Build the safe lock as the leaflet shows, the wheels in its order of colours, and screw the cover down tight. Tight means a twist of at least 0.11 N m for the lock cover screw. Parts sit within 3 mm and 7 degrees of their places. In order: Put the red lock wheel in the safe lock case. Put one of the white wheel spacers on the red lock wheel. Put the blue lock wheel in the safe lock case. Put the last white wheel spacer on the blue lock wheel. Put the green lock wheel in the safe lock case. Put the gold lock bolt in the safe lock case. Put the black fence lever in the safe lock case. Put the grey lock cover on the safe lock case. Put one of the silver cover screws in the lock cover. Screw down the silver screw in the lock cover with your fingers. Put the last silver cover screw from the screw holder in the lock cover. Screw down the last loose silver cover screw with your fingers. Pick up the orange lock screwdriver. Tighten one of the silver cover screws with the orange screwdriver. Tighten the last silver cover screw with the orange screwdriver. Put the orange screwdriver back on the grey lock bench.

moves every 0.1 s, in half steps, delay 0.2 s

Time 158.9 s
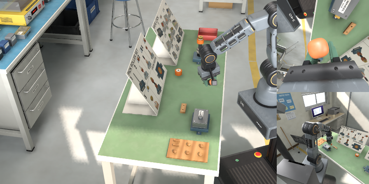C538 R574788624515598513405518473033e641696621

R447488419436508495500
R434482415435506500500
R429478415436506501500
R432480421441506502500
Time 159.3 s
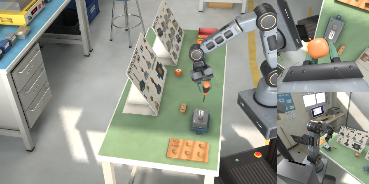C538 R566786608521592468405513473033e630699622

R450494443456504503500
R473510467475502501500
R488512486489502500500
R496506496
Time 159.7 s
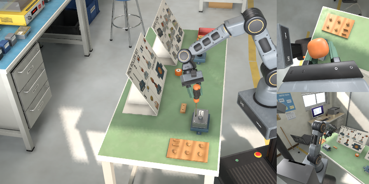C538 R553784594518576437404501473033e618703623

hold
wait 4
R500508503
R500516503499498501500
R500518503
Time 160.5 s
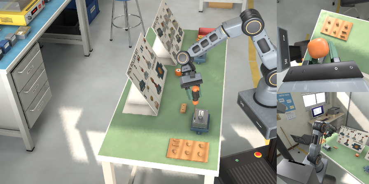C538 R552785593518574435404500474033e616705623

R500514500499502501500
R500508500500514500500
R500508500500526500500
R500508500501532499500
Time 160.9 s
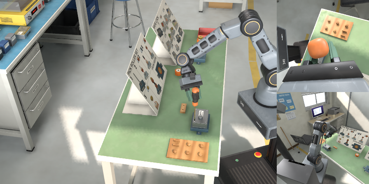C538 R552788593517573434404499473033e614705623

R500508500503534500500
R499508499503534500500
R499508499503536500500
R499508499501536499500
